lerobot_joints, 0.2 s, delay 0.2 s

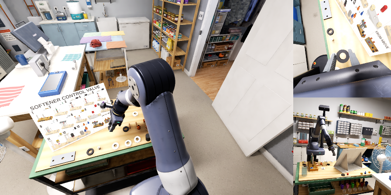R joints -17 39 92 38 49 78, 476 231 142, -3 47 -88, 100 6 0, 40. Torso joints 578. Base. Camera 22 133 759, 71 -19 -68, -25 -97 0
{"j1.pos": -16.6, "j2.pos": 39.3, "j3.pos": 91.9, "j4.pos": 37.6, "j5.pos": 48.5, "j6.pos": 77.6, "grip.pos": 36, "t1.pos": 577.8, "forward.pos": 0.0, "left.pos": 0.0, "turn_left.pos": 0.0}

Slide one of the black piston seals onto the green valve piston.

{"j1.pos": -4.3, "j2.pos": 36.7, "j3.pos": 91.5, "j4.pos": 34.0, "j5.pos": 56.6, "j6.pos": 70.4, "grip.pos": 27, "t1.pos": 577.8, "forward.pos": 0.0, "left.pos": 0.1, "turn_left.pos": 0.0}
